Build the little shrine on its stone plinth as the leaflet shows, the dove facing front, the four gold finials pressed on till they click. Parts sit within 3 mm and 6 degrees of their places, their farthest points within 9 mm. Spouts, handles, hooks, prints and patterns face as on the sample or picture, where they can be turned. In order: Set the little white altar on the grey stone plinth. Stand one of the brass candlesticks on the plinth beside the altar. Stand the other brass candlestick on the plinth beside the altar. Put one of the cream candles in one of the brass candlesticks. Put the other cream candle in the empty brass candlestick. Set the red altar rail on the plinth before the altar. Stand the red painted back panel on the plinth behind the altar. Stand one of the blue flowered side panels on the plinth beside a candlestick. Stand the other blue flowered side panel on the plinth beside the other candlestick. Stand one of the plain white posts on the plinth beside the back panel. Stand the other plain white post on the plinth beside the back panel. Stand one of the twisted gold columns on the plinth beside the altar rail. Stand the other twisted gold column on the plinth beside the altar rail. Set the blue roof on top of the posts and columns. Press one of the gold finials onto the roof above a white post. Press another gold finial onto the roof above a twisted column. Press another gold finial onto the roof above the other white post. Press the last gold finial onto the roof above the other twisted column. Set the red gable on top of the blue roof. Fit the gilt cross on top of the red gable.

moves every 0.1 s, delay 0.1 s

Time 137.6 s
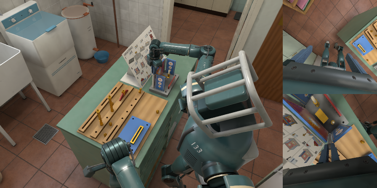C549 R523735505500600500551500414019e592680478 L480682309500600500496500600110e520638246

R500491500
R499485499
R491481492500499500500
R480481484500498500503
R467488475500496500500
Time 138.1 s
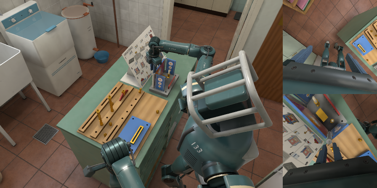C549 R519728501500600500552500415021e590679479 L480682309500600500496500600110e520638247

R459497468500495500504
R455502465500495500500
R455503465499495500500
R456502465499495500500
R456501465500495500500
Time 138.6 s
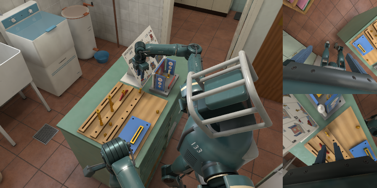C549 R495728484500600499560499420025e569679483 L480682309500600500496500600110e520638247

R455499465500495500500
R455497465500495501500
R455495466500496501500
R456493466500496500500e451500489 Le500500500
R457493467500496500500
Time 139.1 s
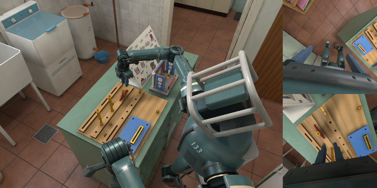C549 R471726467501600499567499425025e543681481 L480682309500600500496500600110e520638247

R458494468500496501500
R465499473500496501500
R473503479500497500500
R482506486500498500500
R489507492
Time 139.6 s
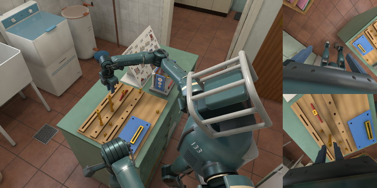C549 R454725454501600499571499429025e525681474 L480682309500600500496500600110e520638247

R494507496
R497506499
R499504500
R500502500
hold
